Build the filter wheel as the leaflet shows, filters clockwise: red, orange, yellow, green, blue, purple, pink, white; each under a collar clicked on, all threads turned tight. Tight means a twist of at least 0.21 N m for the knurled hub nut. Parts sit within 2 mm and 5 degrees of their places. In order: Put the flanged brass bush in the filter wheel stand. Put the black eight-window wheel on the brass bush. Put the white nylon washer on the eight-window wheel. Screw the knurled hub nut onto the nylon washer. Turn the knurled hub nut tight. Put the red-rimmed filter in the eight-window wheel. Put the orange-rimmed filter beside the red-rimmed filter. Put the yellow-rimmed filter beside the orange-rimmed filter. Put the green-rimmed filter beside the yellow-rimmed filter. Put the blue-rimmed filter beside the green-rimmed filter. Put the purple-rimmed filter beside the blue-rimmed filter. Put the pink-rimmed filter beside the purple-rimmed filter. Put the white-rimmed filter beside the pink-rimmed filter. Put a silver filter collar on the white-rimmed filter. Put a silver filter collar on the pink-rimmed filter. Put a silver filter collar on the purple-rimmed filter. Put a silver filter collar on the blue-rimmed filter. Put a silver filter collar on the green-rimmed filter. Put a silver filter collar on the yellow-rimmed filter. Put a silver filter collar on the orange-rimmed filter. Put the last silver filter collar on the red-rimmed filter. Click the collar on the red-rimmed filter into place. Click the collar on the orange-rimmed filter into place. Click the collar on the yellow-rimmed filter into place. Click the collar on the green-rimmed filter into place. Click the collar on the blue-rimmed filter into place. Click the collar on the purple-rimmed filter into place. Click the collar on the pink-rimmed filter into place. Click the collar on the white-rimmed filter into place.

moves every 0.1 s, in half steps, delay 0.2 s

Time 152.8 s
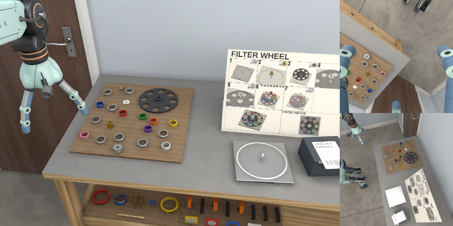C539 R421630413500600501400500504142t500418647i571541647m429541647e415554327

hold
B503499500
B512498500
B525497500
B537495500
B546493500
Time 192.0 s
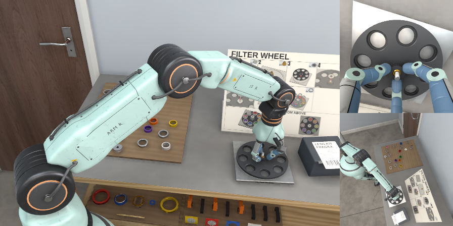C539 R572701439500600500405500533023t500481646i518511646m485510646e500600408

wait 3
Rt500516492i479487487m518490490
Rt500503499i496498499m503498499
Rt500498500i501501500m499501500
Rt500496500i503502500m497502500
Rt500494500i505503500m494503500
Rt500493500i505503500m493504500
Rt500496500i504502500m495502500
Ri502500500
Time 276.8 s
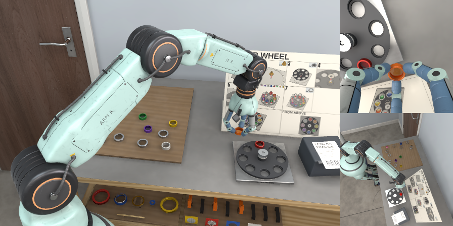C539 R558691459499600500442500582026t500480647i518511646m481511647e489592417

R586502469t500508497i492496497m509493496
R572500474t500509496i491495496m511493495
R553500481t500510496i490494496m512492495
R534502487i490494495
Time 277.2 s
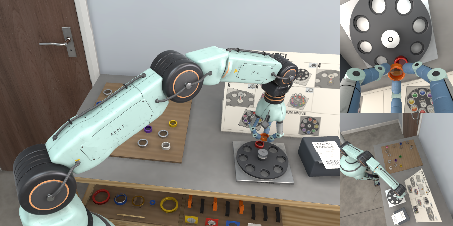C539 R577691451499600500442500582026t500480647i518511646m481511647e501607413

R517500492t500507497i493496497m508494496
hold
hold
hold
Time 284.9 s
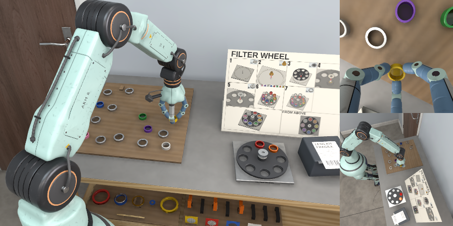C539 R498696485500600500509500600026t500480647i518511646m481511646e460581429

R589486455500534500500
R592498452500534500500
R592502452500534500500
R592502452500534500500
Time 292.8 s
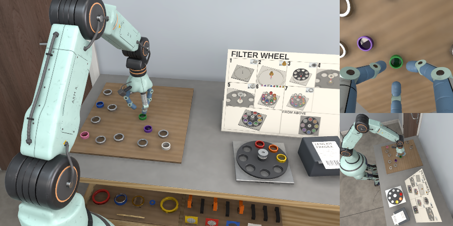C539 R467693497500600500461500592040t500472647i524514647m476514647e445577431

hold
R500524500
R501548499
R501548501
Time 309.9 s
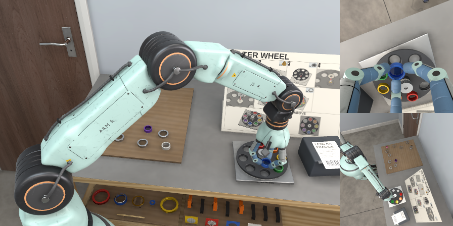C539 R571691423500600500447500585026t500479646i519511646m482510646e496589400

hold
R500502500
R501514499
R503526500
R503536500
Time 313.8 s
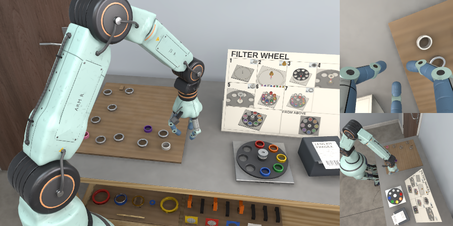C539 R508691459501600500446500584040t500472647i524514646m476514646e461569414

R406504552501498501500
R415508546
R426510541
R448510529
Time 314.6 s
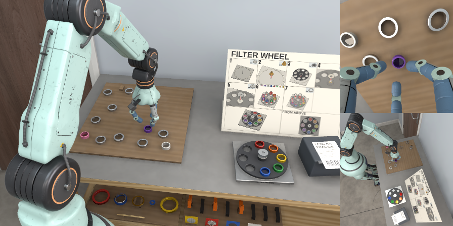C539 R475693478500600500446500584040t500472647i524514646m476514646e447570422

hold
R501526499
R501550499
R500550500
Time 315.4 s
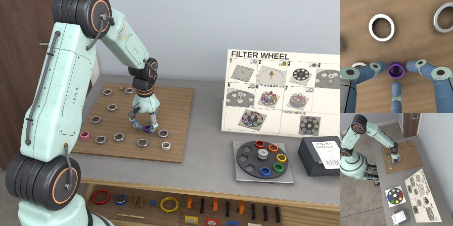C539 R474703478500600500445500584040t500472647i524514646m476514646e449574427

hold
Rt500505500i496498500m504498500
hold
Rt500505500i496498500m504498500
Rt500505500i496498500m504497500
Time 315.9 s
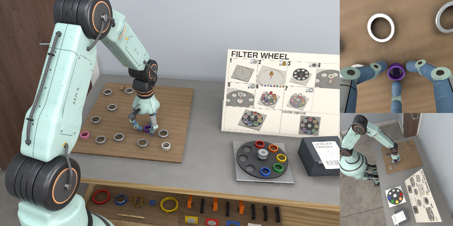C539 R474703478500600500445500584036t500474647i523513646m477513646e449574427

Rt500505500i496498500m504497500
Rt500503500i496498500m504497500
Rt500502499i497498499m503498499
Rt500506497i493496496m507496496
Rt500509495i489493494m511494494
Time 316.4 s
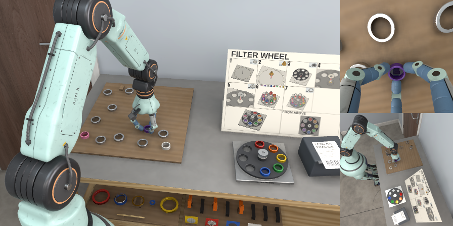C539 R474703478500600500445500584028t500479647i519511647m481511647e449574427

Rt500509496
Rm510494495
Ri490494495
R500496500
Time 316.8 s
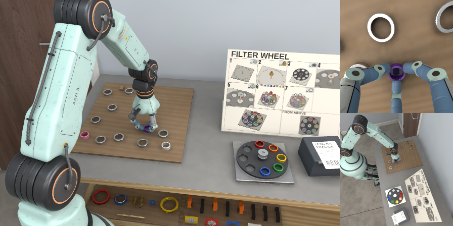C539 R474703478500600500445500584026t500480646i519511646m482511646e449574427

R500488500
R501474499
R503456497
R522448488
R551454472
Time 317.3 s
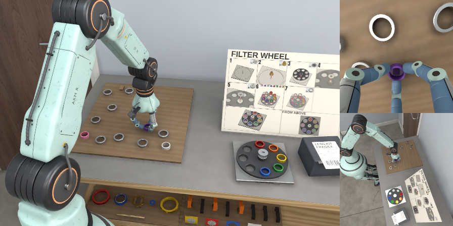C539 R474701478500600500446500584026t500480646i519511646m482511646e449573426

R574468459
R584486452
R587498452
R588502451
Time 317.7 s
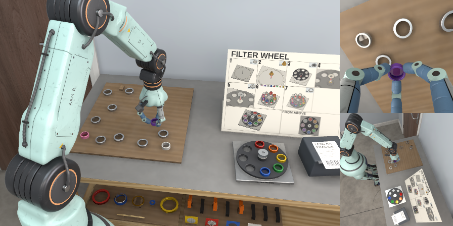C539 R484691473500600500445499584026t500480646i519511646m482511646e451568419

R588500451
R587500449
R587500449
R588500451
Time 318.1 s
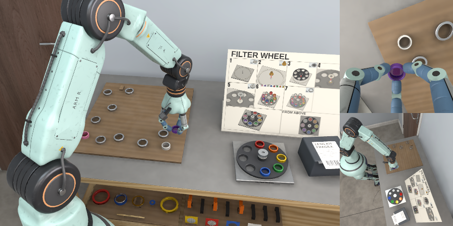C539 R503691462499600500445499584026t500480646i519511646m482511646e459569415

R588500451
R588502451499498499500
R588500451
R587500452
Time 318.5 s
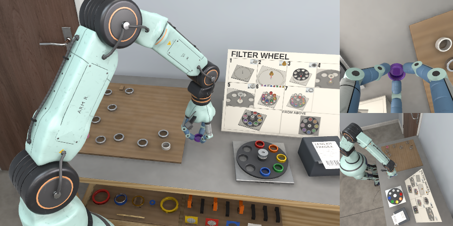C539 R522691450499600500445499584026t500480646i519511646m482511646e469571411

R588500451
R587502452
R584502452
R574500459
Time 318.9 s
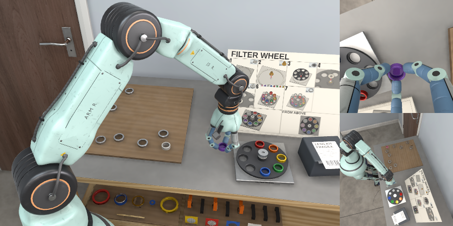C539 R541691439500600500445500583026t500480646i519511646m482511646e479576407

R556500469
R540500479
R523500487
R510500493
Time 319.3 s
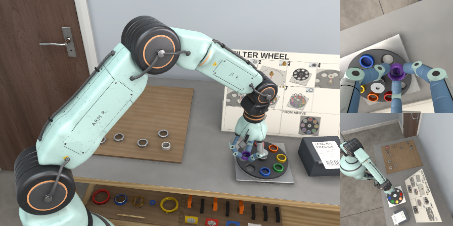C539 R557691430500600500445500583026t500480646i519511646m482511646e489582404

hold
hold
hold
R500512500
R501526499i489495495m509493495
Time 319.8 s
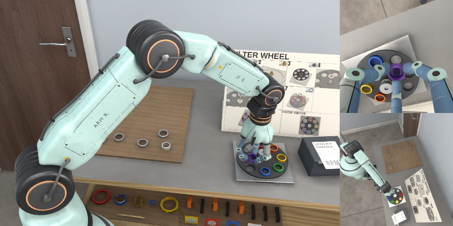C539 R560691428500600500445500583026t500480646i519511646m482511646e490583403

R501538499
R501540499
R500532500
R500520500
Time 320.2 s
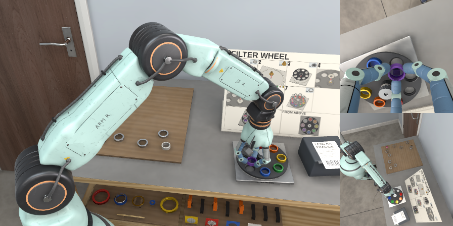C539 R561696428500600500445500583026t500480646i518511646m481510646e492585403

R500510500
Ri491494496m511494495
hold
hold
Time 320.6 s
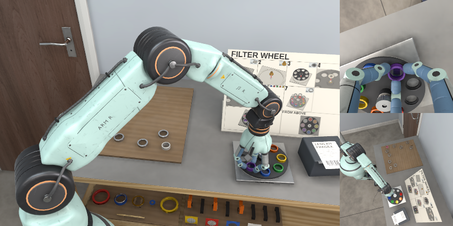C539 R561701428500600500445500583026t500480646i518511646m481510646e494588404

Rt500504499i495497498m505497498
Rt500499500i499500500m500499500
Rt500498500i502501500m498501500
Rt500496500i503502500m496502500
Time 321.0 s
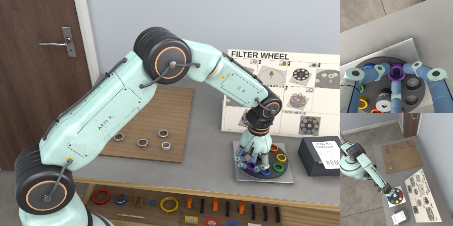C539 R561701428500600500445500583026t500479646i518511646m481511646e494588404

Rt500496500i504502500m496502500
Rt500496500i503502500
hold
Rt500498500i501501500m499501500
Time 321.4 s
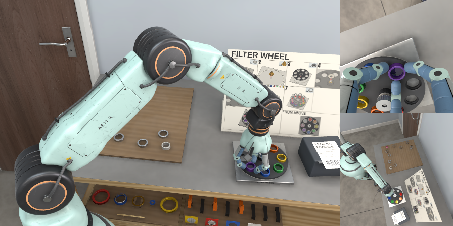C539 R561701428500600500445500583034t500475647i521513646m478512646e494588404

R500492500i501500500
R500478500
R494464503i501500500
R486454505
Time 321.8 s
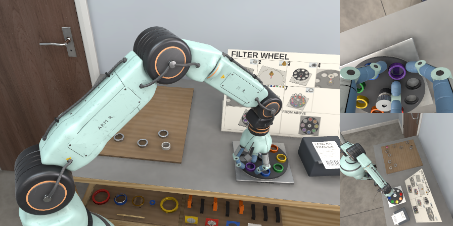C539 R561700428500600500445500583038t500473647i523514646m476513646e493587404

R461460511501498501500
R429478520501496501500
R407492526500496500500
R400498528500496500500
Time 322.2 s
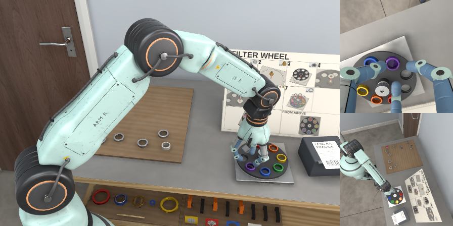C539 R557692429500600500444500583039t500472647i524514646m476514646e488581403

R400500528499494501500
R400500528499494501500
R400500528
R400500528501496501500
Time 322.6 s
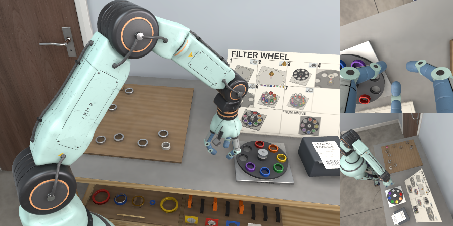C539 R536691435501600500441500581039t500472647i524514646m476514646e475572406

R400500528500494503500
R400500528500494503500
R403500528500494500500
R400500528500494500500
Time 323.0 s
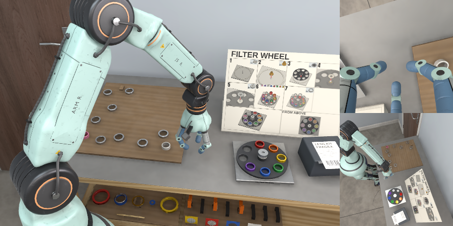C539 R513691442500600500438500579039t500472647i524514646m476514646e463566407

R401498526500494503500
R403498528500496503500
R401500529501496501500
R400500528501494501500
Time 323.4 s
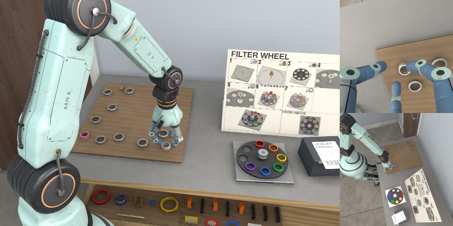C539 R492691448501600500435501576039t500472647i524514646m476514646e452562407

R400500528500494503500
R401500529500496503500
R401500529500496500500
R401500529500494500500
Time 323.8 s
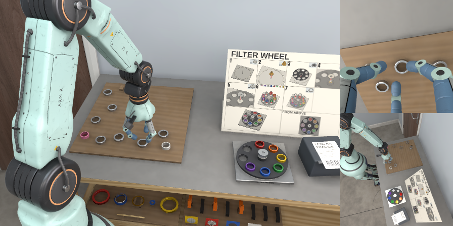C539 R470691455501600500432500573039t500472647i524514646m476514646e442560408

R403500528500494503500
R403500528500496503500
R401502529500496503500
R403504530501494501500
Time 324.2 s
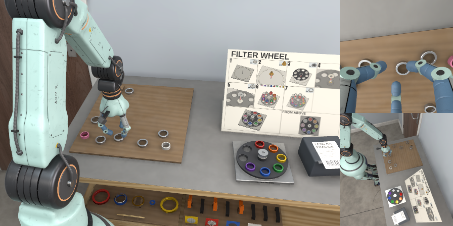C539 R448691461501600500430501571039t500472647i524514646m476514646e434559409

R407506529501494501500
R420510525500494503500
R438512519500496503500
R458510514501496501500
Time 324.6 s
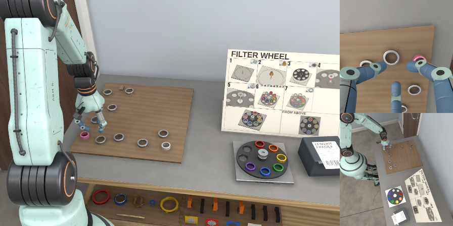C539 R427691467501600500427501568039t500472647i524514646m476514646e427561413

R474506508501496501500
hold
R499500501
hold
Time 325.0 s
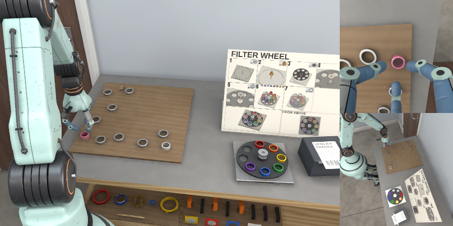C539 R416693470500600500425500566039t500472647i524514646m476514646e424563416

hold
R500524500
R497548500
R497548500
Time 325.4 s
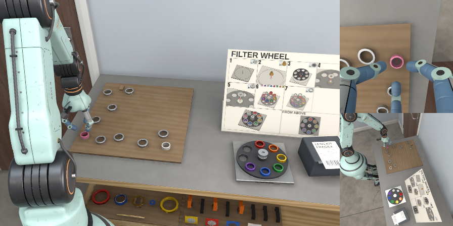C539 R416693471500600500425500566039t500472647i524514646m476514646e424563416

R500536500
R501518499
hold
R500500500
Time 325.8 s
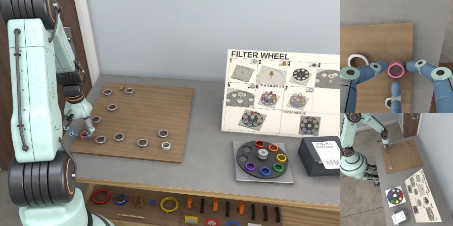C539 R416703471500600500425500566039t500472647i524514646m476514646e423567423

hold
Rt500505500i496498500m504498500
hold
Rt500505500i496498500m504498500
Rt500505500i496497500m504498500
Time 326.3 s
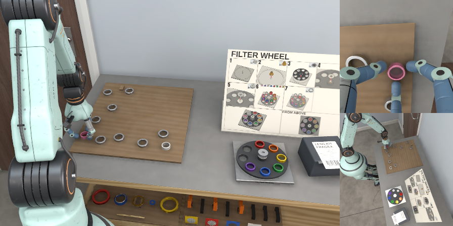C539 R416703471500600500425500566038t500473647i523514646m476513646e423568423

Rt500505500i496497500m504498500
Rt500501500i500499500m504498500
Rt500503498i497498498m503498498
Rt500506497i492495496m507496496
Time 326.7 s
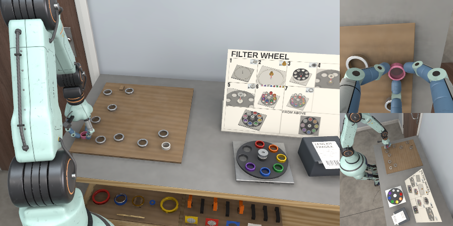C539 R416703471500600500425500566028t500479647i520512647m481511647e423568423

Rt500508496i489494495m509495495
Rt500506498i492496497m507496497
hold
hold
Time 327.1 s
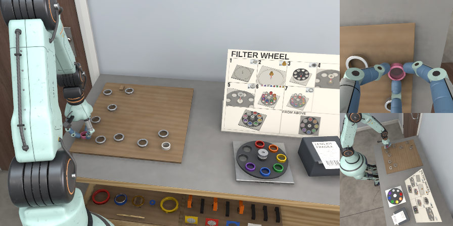C539 R416703471500600500425500566026t500479646i519511646m482511646e423568423

R500498500i493495497
R500490500
R500480500
R504464499
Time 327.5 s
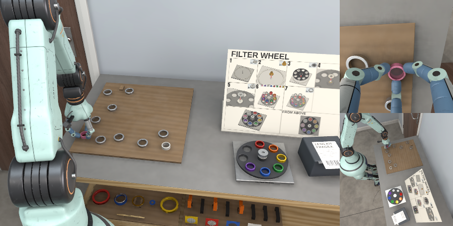C539 R416703471500600500425500566027t500479647i519511646m482511646e423568423

R513450496
R546452490
R580464483
R598480479t500507497i492495496m507495497
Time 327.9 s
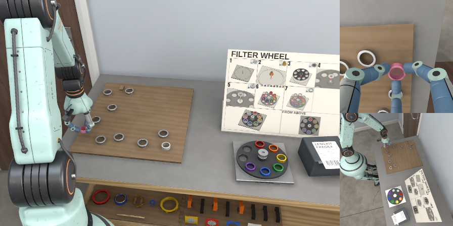C539 R418694470500600501424499565026t500479647i519511646m482511646e424564417

R603494478i491495496m508495496
R607500477499498499500t500508497i490494496m509494496
R606500478t500509496i489494495m510494495
R608500478
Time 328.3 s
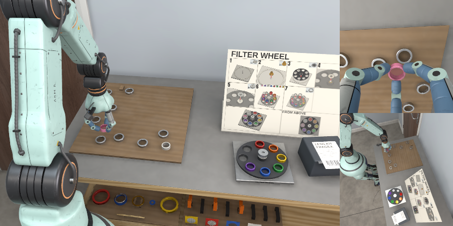C539 R440691465499600501424499565026t500480646i519511646m482510646e431560411

R608502478
R607502480m510494496
R608500478
R607500477
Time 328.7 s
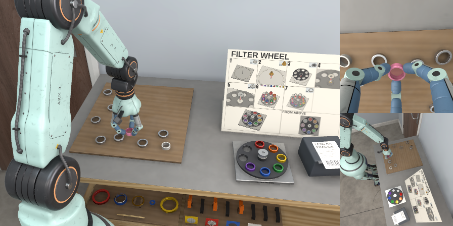C539 R463691460499600500424499565026t500480646i518511646m482510646e439560410

R608502478
R608502478
R607500480
R608500478
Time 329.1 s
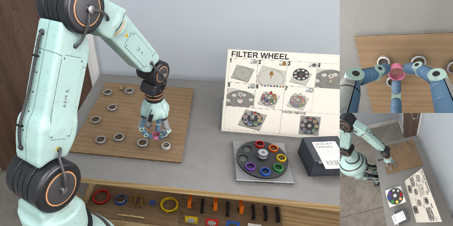C539 R487691455500600500424499565026t500480646i518511646m481510646e449562410

R608502478
R608502478500500500500
R606502478
R608500478
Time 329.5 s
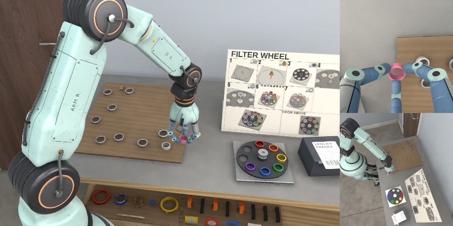C539 R510691450500600500424500565026t500480646i518511646m481510646e460567410

R607500480
R608500478500498497500
R604502477
R596502479
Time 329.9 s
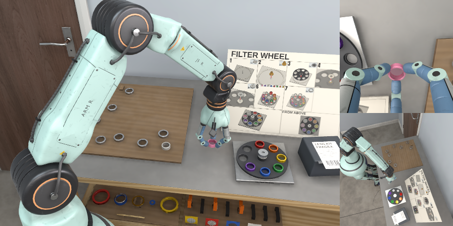C539 R534691445499600500424499565026t500480646i518511646m481510646e474573410

R580500483
R557500488
R537500493
R520500498
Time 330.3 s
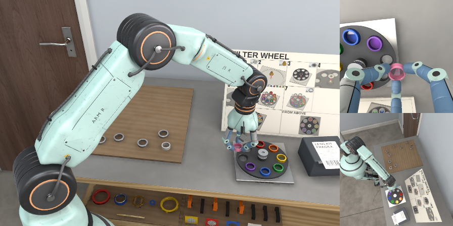C539 R553691440499600500423499564026t500480646i518511646m481510646e485582408

hold
hold
Rt500508497i490493495m511495495
R500502500
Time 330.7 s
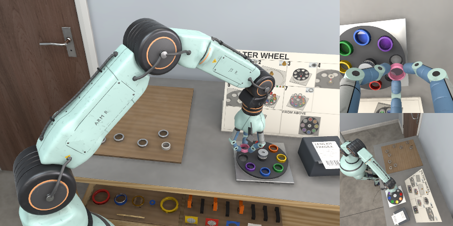C539 R556691439500600500423500564026t500480646i518511646m481510646e488584408

R501512499
R501526499
R501536499
R500540500
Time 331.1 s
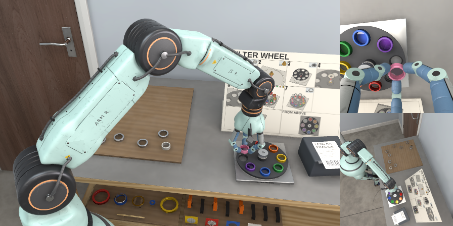C539 R557693439500600500423500564026t500480646i519511646m482511646e489585408

R500532500
R500522500
R500510500
hold
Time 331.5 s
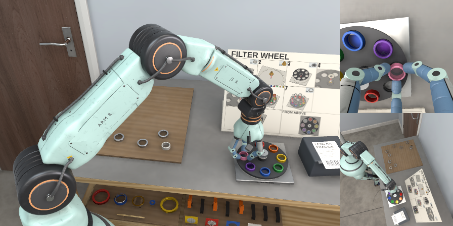C539 R557700439500600500423500564026t500480646i519511646m482511646e491588409

hold
Rt500506498i492495497m508495497
Rt500502499i497498499m503498499
Rt500499500i501501500m499501500
Rt500497500i503502500m497502500
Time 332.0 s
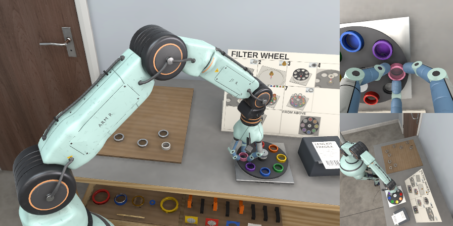C539 R557701439500600500423500564026t500480646i519511646m482511646e491589409

Rt500495500i504502500m496503500
Rt500493500i505503500m495503500
Rt500495500i503501500m496502500
Rt500498500
